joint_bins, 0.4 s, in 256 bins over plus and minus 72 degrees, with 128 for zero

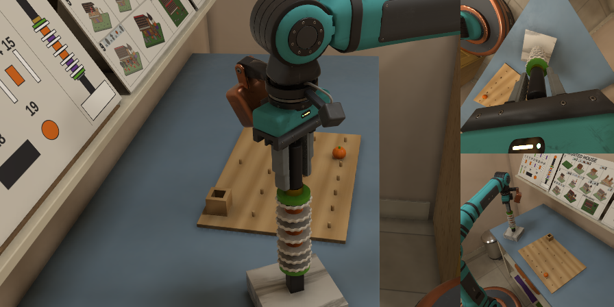R joints -33 -4 91 0 94 67, 518 298 1091, 0 -1 -100, 55 83 -1, 38. Camera 423 1002 1564, 22 -83 -52, -97 -22 -7

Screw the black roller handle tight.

128 128 128 128 127 44 88
